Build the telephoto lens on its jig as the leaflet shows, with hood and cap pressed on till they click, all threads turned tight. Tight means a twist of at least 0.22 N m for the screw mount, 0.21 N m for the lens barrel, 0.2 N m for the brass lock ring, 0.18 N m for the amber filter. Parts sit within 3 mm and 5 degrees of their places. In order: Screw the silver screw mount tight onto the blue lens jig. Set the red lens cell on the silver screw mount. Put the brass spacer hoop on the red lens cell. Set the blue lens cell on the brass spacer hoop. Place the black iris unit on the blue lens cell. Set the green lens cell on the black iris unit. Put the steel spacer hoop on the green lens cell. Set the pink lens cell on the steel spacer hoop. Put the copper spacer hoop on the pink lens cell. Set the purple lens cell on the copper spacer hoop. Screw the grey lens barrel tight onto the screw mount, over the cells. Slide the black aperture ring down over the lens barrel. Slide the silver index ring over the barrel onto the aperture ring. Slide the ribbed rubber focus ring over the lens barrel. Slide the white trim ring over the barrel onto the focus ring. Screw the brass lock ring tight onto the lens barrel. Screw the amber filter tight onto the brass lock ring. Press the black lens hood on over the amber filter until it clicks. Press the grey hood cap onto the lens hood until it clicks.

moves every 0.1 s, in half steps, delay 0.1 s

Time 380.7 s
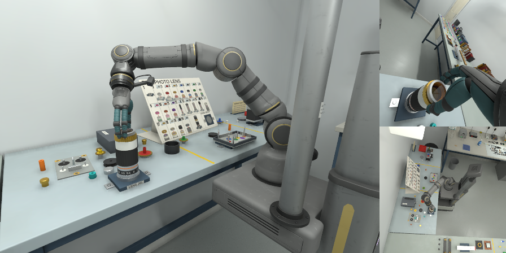C516 R458539384500600500507500400059t513503605i520574605m506575605e531495415

Rt500503500i500495500m500495500
Rt500503500i500495500m500495500
Rt500504500i500495500m500495500
Ri500495500m500495500
Rt500503500i501500500m499500500
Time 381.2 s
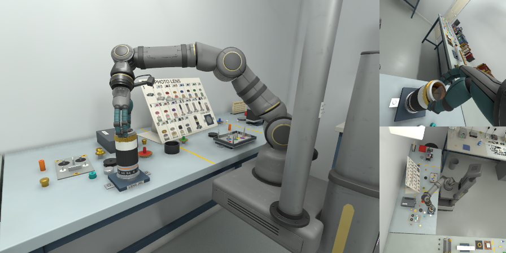C516 R458539384500600500507500400049t513507605i520569605m505569605e531495415

Rt500507500i500497500m500497500
Rt501517498i499492499m500492498
Rt502527495i498486498m500486496
Ri499486498
R501498501500512500500t502528494i499484498m500483496
R501498501501550501500
R501498501501588501500
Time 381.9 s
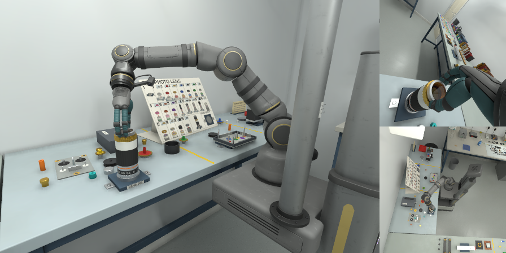C516 R458539384500600499504499400046t512509605i521567605m506568605e532494415

R503500503500616500500m499485496
R503500503500626500500
R501500504500628500500
R501500504500628500500
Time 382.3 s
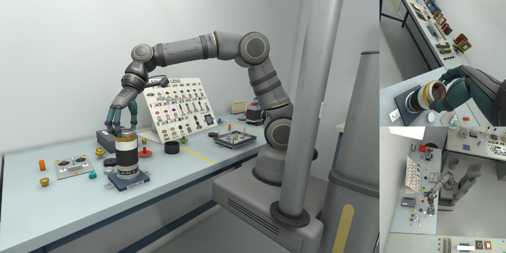C516 R458539384500600500444500417045t511509605i521566605m505567605e546484412

R503500506500624500500t505528494
R504500504500622500500
R503500503500618500500
R503500503501618501500
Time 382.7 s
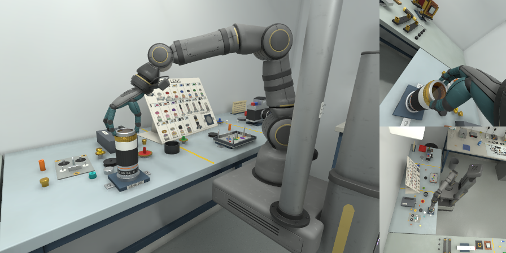C516 R458539384501600500403501474045t511510605i521567606m505568605e559480407

R503500503501622501500t506527494i497484497
R503500503501626501500
R503500503503630500500
R503500503503632500500
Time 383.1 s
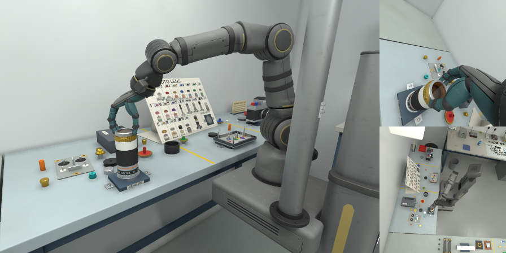C516 R458539384500600499413500549046t514510605i520568606m505568605e556481402

R501500501501632499500
R503500500501628499500
R503500500501598499500t501527494i498483497
R503500500501558499500
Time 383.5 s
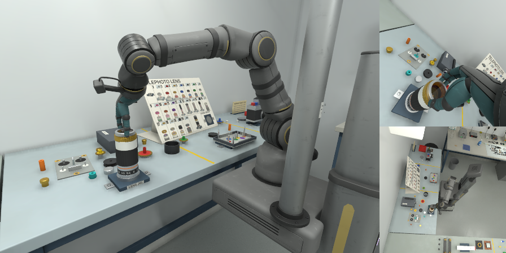C516 R458539384500600500460500592045t515510605i520568605m505567605e545486396

hold
hold
hold
hold
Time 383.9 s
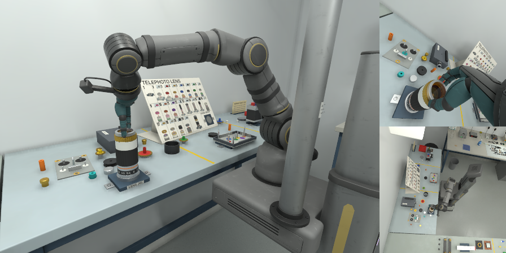C516 R458539384500600500476500597045t515510605i520568605m505567605e539490393

R503500500500498500500t500517498i499490499m500491499
R503500500500494500500t500503500i500498500m500498500
R503500500500490500500t500499500i500501500m500501500
R503500500499480499500t500499500i500501500m500502500
R501500501499450499500t499498500i500502500m500502500
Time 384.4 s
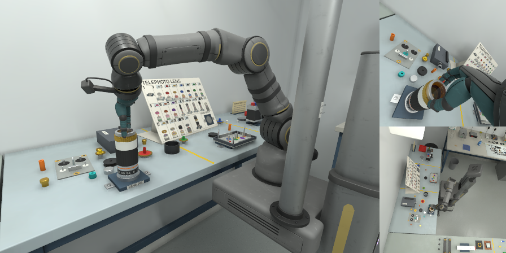C516 R459539384500600501471499596049t515508605i520570606m505569605e540489394

R500498500499416499500t499498500i500502500m500503500
R501498501500390500500t499493500i500507500m500507500
R501498501500378500500i500508500m501508500
R503498503500374500500t499495500i499505500m501506500
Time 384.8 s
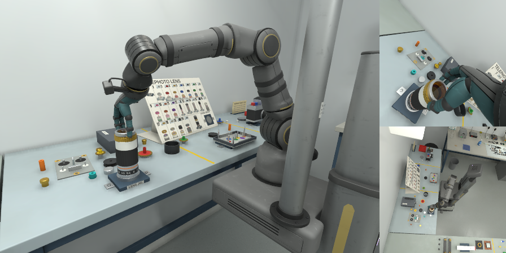C516 R458539384501600500432500573058t514504605i521575606m505574605e548484398

R501498501499374501500t499498500m501502500
R500498503499378501500t499500500i500499500
R500496503500382503500m500499500
R498496504500384503500
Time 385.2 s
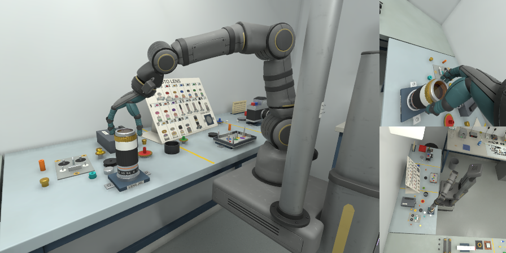C516 R459539384502600500400502502064t513501605i520577606m506578605e560479405

R498496504499384501500
R496496504497380503500
R497496503496376501500
R497496500496372501500
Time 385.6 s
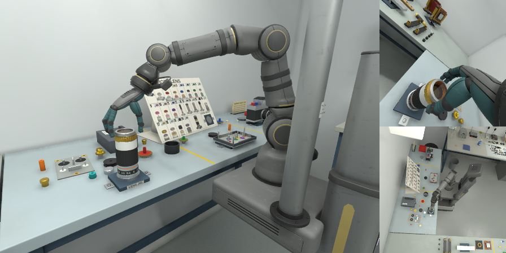C516 R459539384501600501416502446064t513501605i520577606m505577605e557480408

R499496501497372500500e405542535
R500498503497372500500
R500498503499374501500
R501500504499402501500
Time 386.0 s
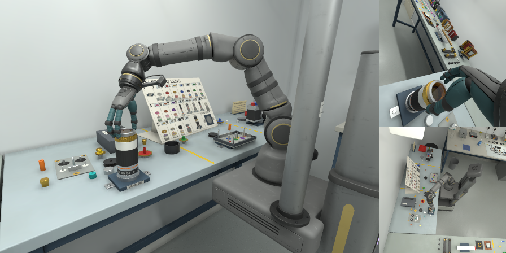C516 R458539384500600501482501402064t513501605i520577606m505577605e538489415

hold
hold
hold
R501500501500498500500
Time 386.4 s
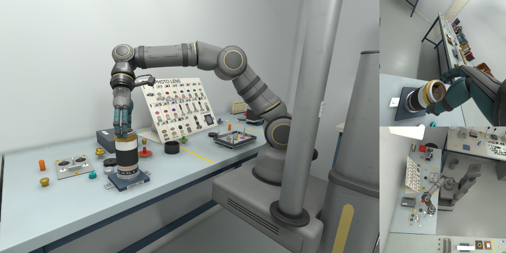C516 R458539384500600500507500400064t513501605i520577606m505577605e532494416

R501500501
hold
Rt500502500i500497500m500496500
Rt500503500i500496500m500495500
Rt500503500m500495500
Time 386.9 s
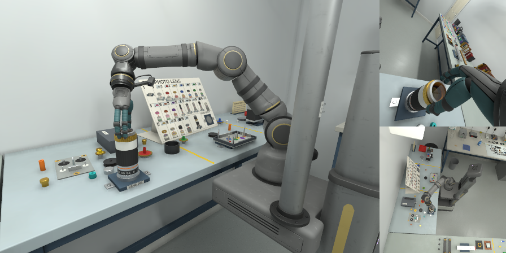C516 R458539384500600500507500400061t513502605i520576606m505575605e532494416

Rt500503500i500496500m500495500
Rt499503500i500496500m500495500
Rt499503500i500496500m500495500
Rt500504500i500496500m500495500
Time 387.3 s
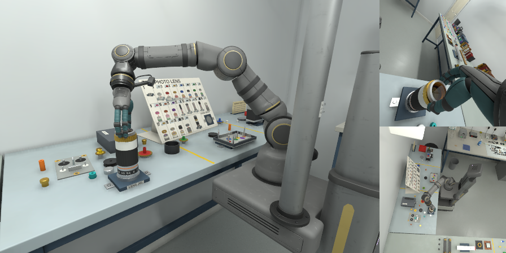C516 R458539384500600500507500400053t513505605i520571606m505570605e532494416

Ri500496500m500501500
Rt500499500i500496500m500501500
Rt500502500i500499500m500498500
Rt501517498i499492499m500490498
Rt502531494i498485497m499484496
R501498501500512500500t503538490i498480496m499480494
R501498501500548500500t502536490i498481496
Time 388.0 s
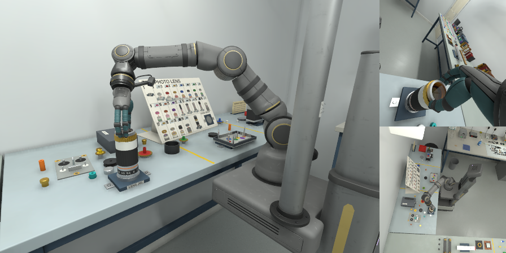C516 R459539384500600500507500400046t513509605i520567605m505569605e532494416

R499498501500586500500t503538489i498479496m500477493
R500498503500614500500
R498498504500626500500
R498500504501630501500t507539488i498482496
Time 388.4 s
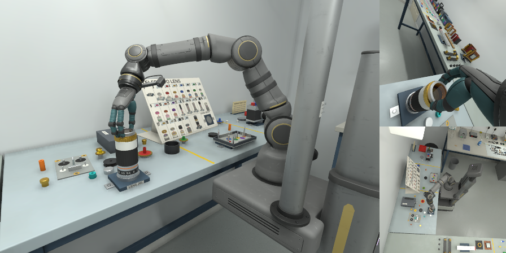C516 R459539384501600500462500408045t509509605i520565605m508569606e541487414

R498500507501628501500
R498500507501626501500t510538488
R500500508501624501500
R501500507501622501500
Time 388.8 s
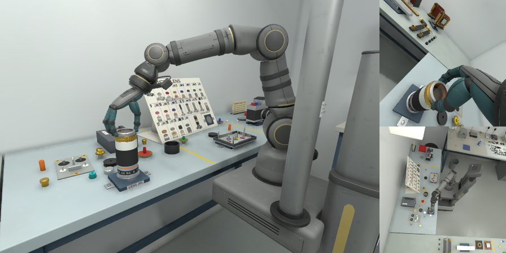C516 R459539383501600500407501463045t509510604i521566606m509570606e558479407

R500500508501620501500t511537488i497480495m496475492
R501500507501622501500
R501500507501626501500
R502500509501630501500
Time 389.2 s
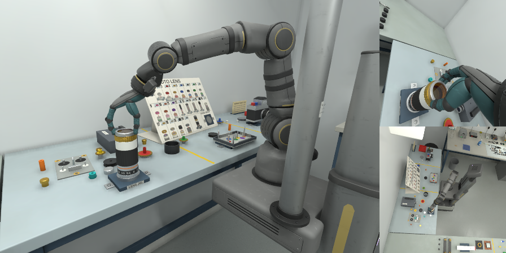C516 R458539383501600499402501521045t512511604i521567605m508570606e559479404

R503500506503630500500t508536489m496474492
R504500504503616500500
R504500504501600499500
R507500505501586499500
